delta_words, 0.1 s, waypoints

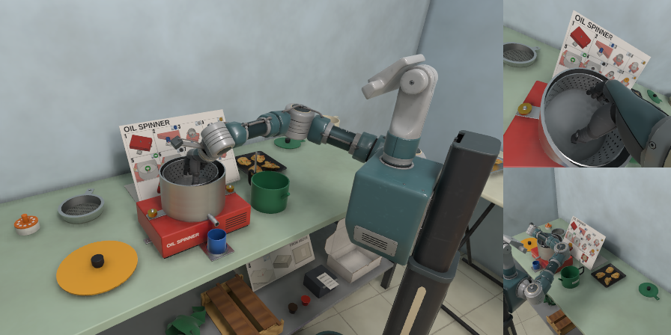R -157 528 906, -19 98 0, -37 -8 93, 90, tips 15 -5 125, 21 100 126, 4 99 125, -13 99 121, -28 98 106. Base. Camera 1488, 3 46 89, 100 -6 0

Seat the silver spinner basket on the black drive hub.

R right 2 near 2 tipaway 1 ccw 13 tipright 3 open 1t500500500i500500500m500500500r500500500l500502500 B500500500
